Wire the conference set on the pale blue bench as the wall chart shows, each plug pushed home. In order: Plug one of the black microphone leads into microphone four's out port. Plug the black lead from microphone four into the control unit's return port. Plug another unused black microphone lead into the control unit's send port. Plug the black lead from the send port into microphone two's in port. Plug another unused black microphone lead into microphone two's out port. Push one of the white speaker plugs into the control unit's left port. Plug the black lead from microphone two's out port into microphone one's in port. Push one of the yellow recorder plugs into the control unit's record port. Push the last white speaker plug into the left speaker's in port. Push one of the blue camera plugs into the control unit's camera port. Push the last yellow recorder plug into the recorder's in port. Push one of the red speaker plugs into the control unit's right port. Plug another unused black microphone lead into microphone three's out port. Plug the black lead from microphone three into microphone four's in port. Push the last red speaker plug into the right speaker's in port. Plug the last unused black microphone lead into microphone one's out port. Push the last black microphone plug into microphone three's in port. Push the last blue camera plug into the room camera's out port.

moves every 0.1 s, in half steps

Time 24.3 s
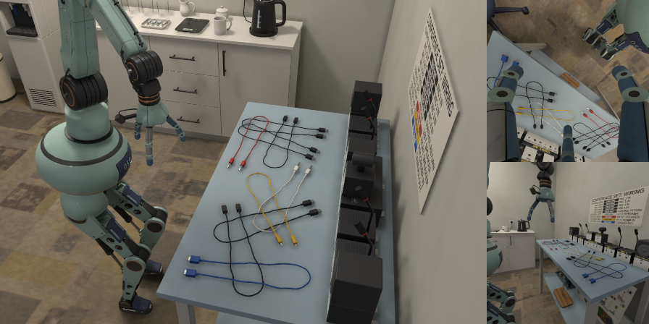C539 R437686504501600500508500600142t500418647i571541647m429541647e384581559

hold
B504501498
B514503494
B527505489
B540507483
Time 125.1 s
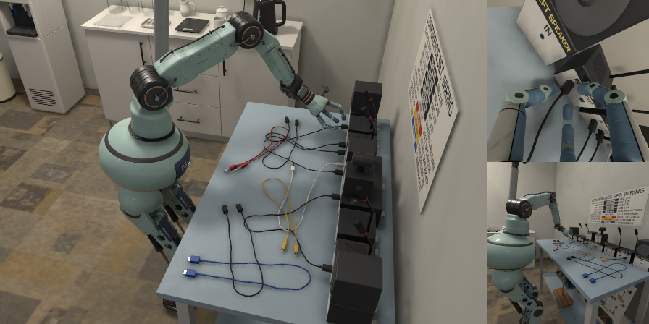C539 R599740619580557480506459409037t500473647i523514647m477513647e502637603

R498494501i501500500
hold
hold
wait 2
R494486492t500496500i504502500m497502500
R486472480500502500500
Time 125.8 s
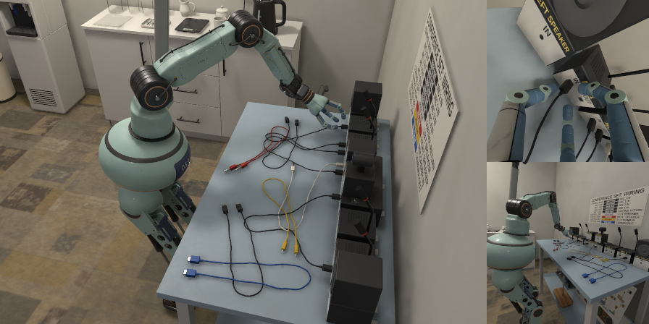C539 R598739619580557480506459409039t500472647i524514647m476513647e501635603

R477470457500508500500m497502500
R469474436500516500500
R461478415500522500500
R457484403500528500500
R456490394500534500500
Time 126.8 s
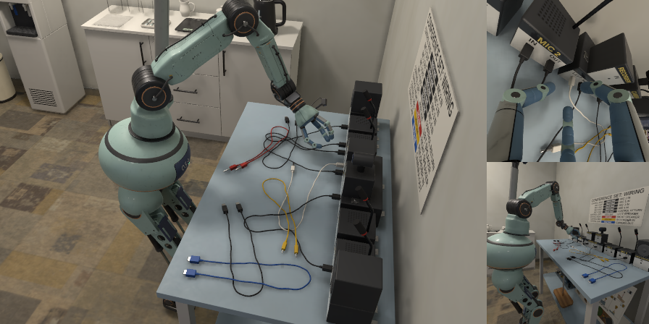C539 R577731570560557444460460417046t500469647i527515647m473515647e498620587

R459502391498546501500
R459504391500548503500
R459506391500548503500
R460506389500548500500
R460506389500548500500
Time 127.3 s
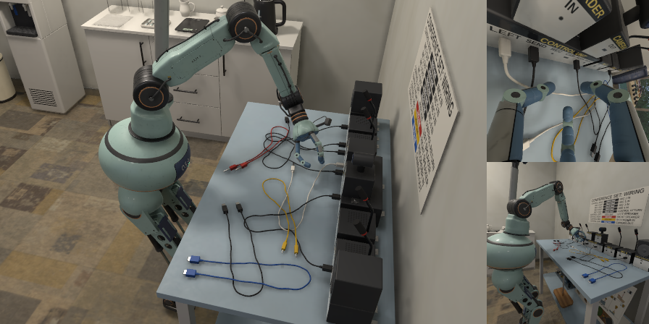C539 R565732539530558424429460442046t500469647i527515647m473515647e501622577

R460506393498546501500
R460508393498544501500
R461508390500542500500
R460508389500540500500
R459510391498536501500
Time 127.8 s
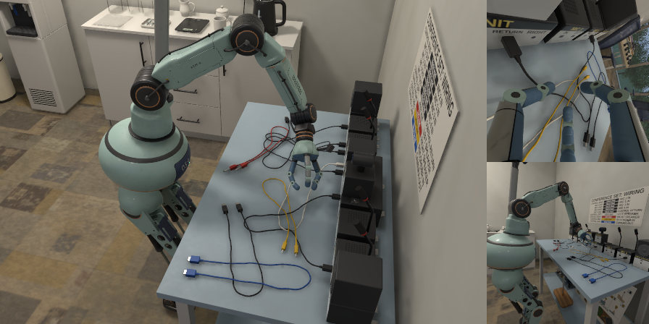C539 R552734509497558419412459474046t500469647i527515647m473515647e504626562

R458512390498534501500
R460512393500530500500
R466512408500524500500
R471514425500518500500
R480514445500510500500
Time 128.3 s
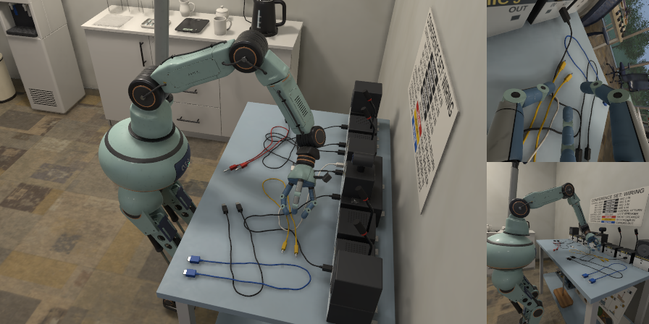C539 R542737483476558422409459498046t500469647i527515647m473515647e505632546

R486512460499504498500
R489512474
R494510485
R497506492
R499504496
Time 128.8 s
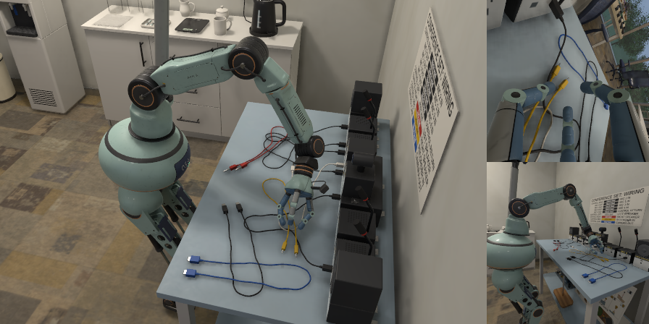C539 R539740476475558423409459500046t500469647i527515647m473515647e505634542

hold
hold
hold
R493500487500502500500t500503499i497498499m503498499
R484502474t500507498i491495497m508495497
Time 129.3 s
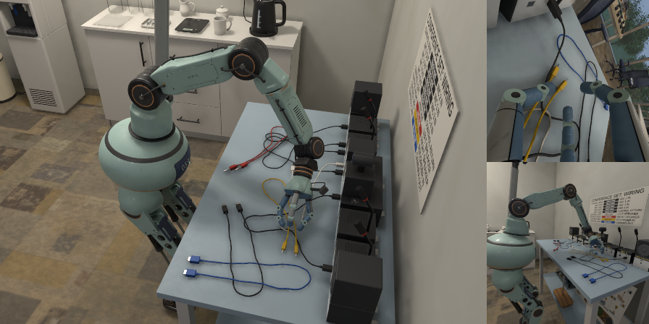C539 R538741474474558423409459500043t500470646i526515646m474515646e505635541

R478506462t500505500i495498500m504498500
R477512457498502501500t500504501i497498501m503499501
R482526468t500503501i498499502m501499502
R491538484t500504500i497498500m503498500
R499536496500500500500t500505500i495497500m504497500
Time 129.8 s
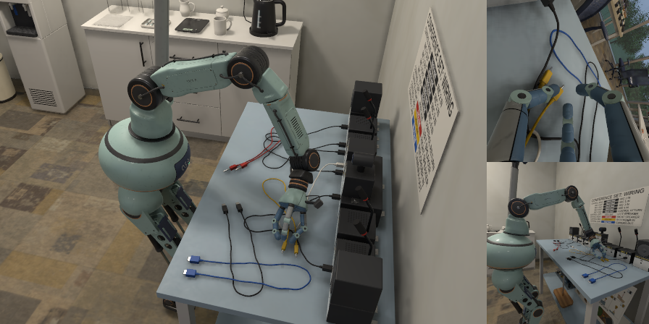C539 R534747466473557423409459502030t500477647i520511647m480512647e505639535

R500530500t500505500m505497500
R500520500t500504499i494497498m505497498
R500512500t500502500i499499500m502499500
R500512500
R500514500
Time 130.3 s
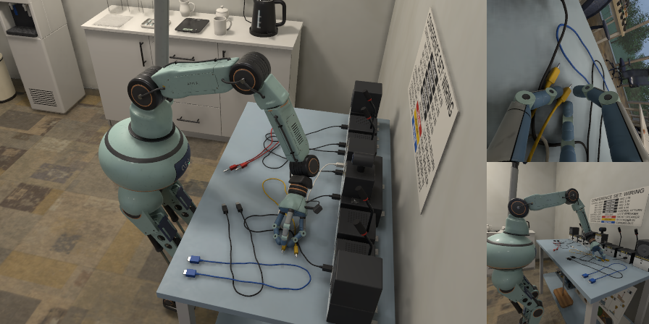C539 R534751466473557422409459502020t500483646i516509646m484510646e506643535

R498512501
Rt500497501
Rt500502501i495498500m503497500
R497510500
Ri495497500m502496501
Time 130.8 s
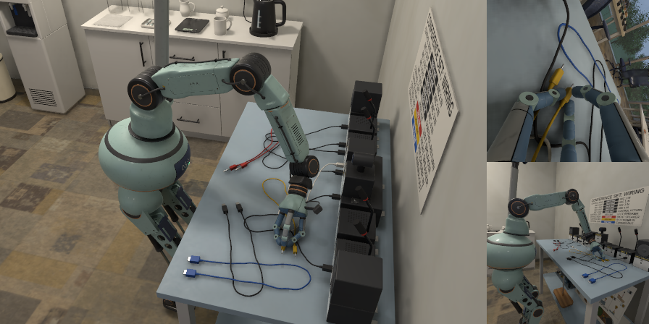C539 R534752466473557422409459502012t500488645i513508647m488510646e507644535

Rt500498501i499499499m499498500
Rt500503499i492495496m506493496
Rt500509495i486492491m513489491
Rt500513493i482490488m518486488
Rt500512494i487493491m517487489
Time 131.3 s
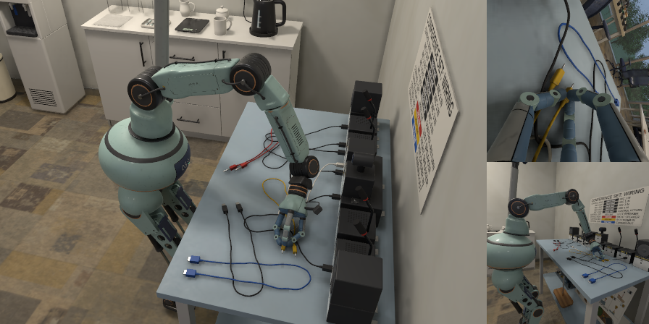C539 R534752466473557422409459502005t500489644i506503643m490509646e507644534

hold
hold
R500488503501498502500t500510495i489494493m515488490
R501470509501494502500i490494494m514488491
R509454526500484500500t500507497i495497497m510490494
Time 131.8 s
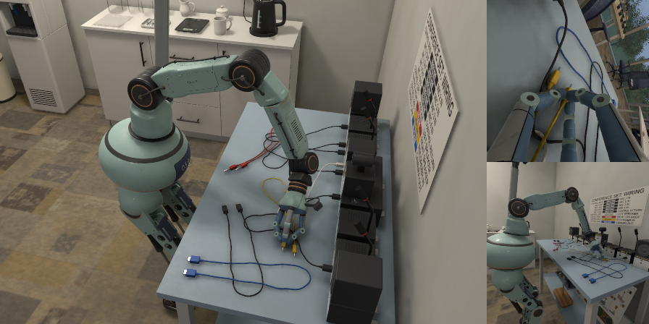C539 R534748468476557422409459498004t500489645i504502643m490509646e506641535

R515446546500474500500t500505498i498499499m507492496
R522454565498462501500t500504498i499499499m506493496
R527464579498452501500t500506497i497499499m508492495
R528476581497448500500t500510495i492496495m513489491
R525486576497450500500t500512494i490495494m515488490
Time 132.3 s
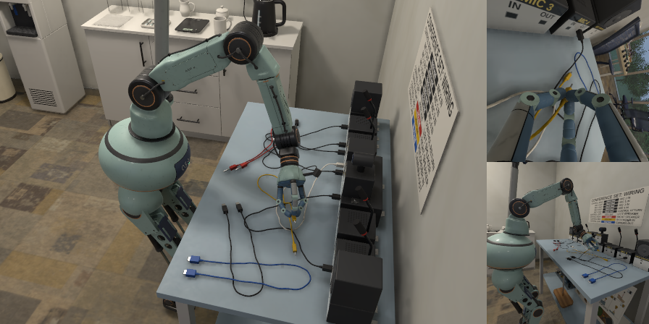C539 R542738487509555417417458463004t500488646i504502643m490509646e501625547

R524494571500448500500t500513493i488494492m517487488
R525496569500448500500t500512494i491495494m515488490
R523500567499448498500t500513493i489494492m517487488
R523502567499448498500t500515492i488493491m519486487
R526502567499448498500t500516491i487492490m520486485
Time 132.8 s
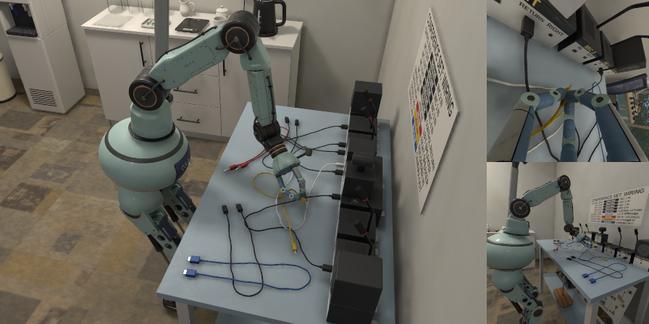C539 R550737506547554430444457429003t500489645i504502642m490509646e499619553

R528502566500448497500
R529504565500446497500t500515491m519485486
R535506566499446496500
R543508567499448496500
R552510566500450497500
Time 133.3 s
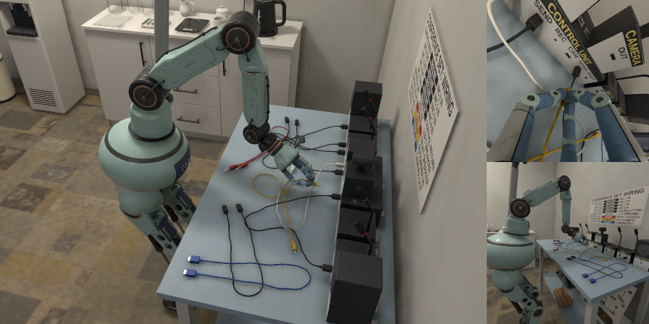C539 R561739526576552460483457411003t500489645i504502642m490509646e499620553

R556514558500456497500
R557516542499464498500
R551514523500476500500
R541512510502486499500
R527510500
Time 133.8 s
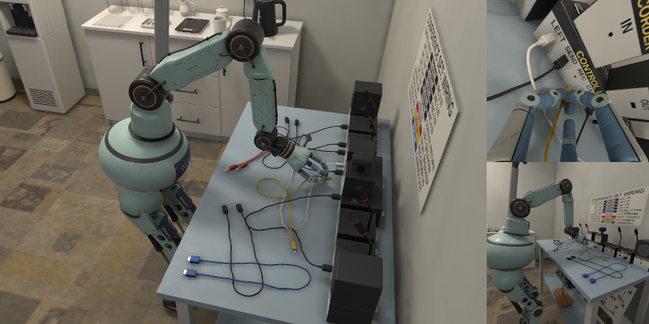C539 R574742535584551480504458410003t500489645i504502642m490509646e502625551

R518508497t500513493i489494492m516486488
R512504496t500510495i492496495m512488491
R506502498
hold
hold
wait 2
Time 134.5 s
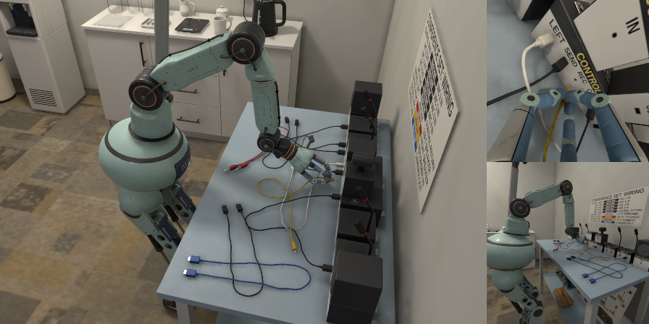C539 R576743534584551480504458409003t500489646i504502642m490509646e503627551

R504500499500502493500
R509502499498504484500
R510504500499506481500
R510502500500506483500
R506502501500504490500
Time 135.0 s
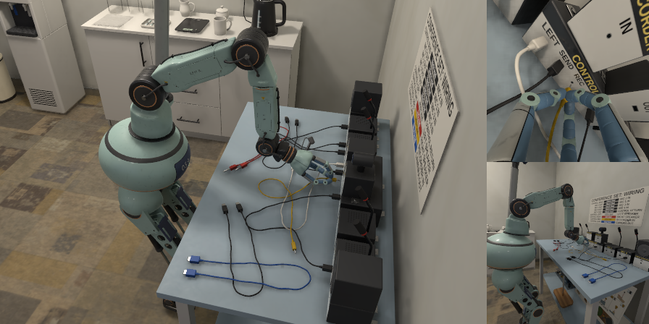C539 R578743534588541476495457410003t500489646i504502642m490509646e507632551

hold
R500500500499500498500
hold
hold
hold
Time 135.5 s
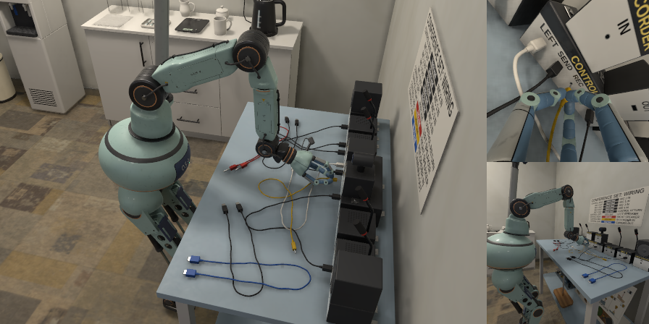C539 R579744534589539476494457410003t500489646i504502642m490509646e507634552

R504500499
R510500497
R512500496
R510500497
R512500496
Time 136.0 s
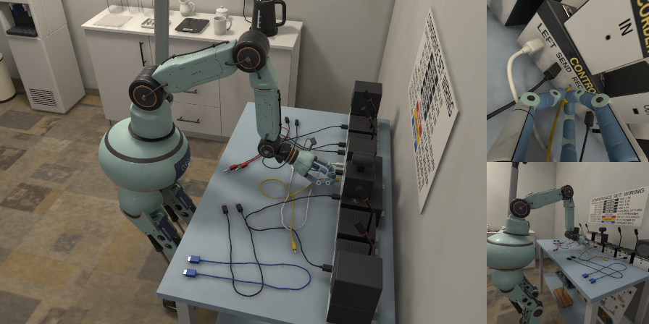C539 R580744534589539476494457410003t500489646i503502642m490509646e507634552

R515500497t500513492i490495493m516486489
Rt500515491i488494491m518485487
Rt500516491i487493491m519484486
hold
Ri488493491
Rt500518490i486492489m522483484
Rt500520488i483490486m524482481
Rm525482480
R506500498t500520487
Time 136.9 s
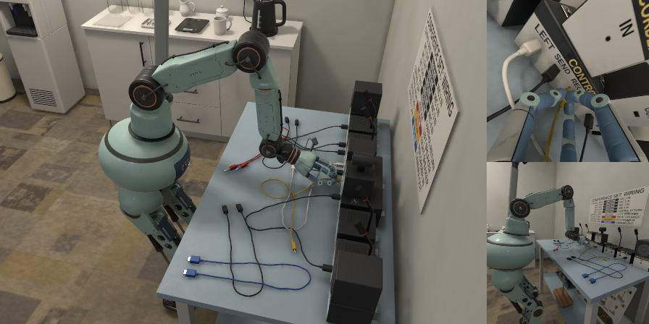C539 R582744533589539476494457410002t500489645i503501642m490508646e507634552

R510502497
R515502497
R517502496
R521502495
R524502495
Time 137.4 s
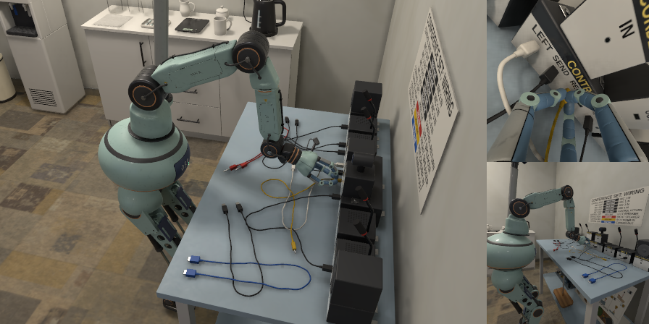C539 R583743533589539476494457410002t500490645i502501641m490508646e507634551

R521502495t500519489i483490486m526483480
hold
hold
R506502498
R497502500t500515492i487492490m520486486
